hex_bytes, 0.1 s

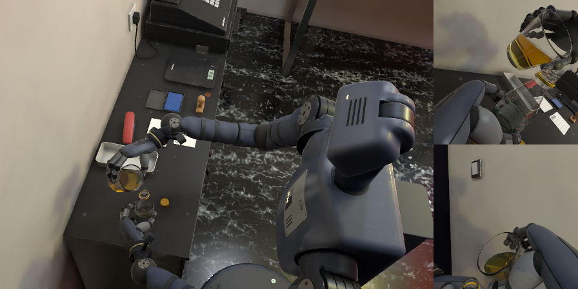R -125 1049 624, -20 65 -73, -84 -50 -21, 68, tips 16 6 124, 20 88 125, 4 89 125, -13 88 122, -28 88 109. L -73 1179 597, 36 35 87, 92 0 -38, 52, tips 15 -12 124, 24 -78 125, 6 -79 125, -10 -43 56, -22 -42 51. Camera 1281, 11 80 60, 99 -14 0

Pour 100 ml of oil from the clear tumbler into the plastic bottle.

80A7F98028007FF7F57248008008008008008008008008008008008008008008008008008008008008009D5800800800800800800800800800800800800800800800
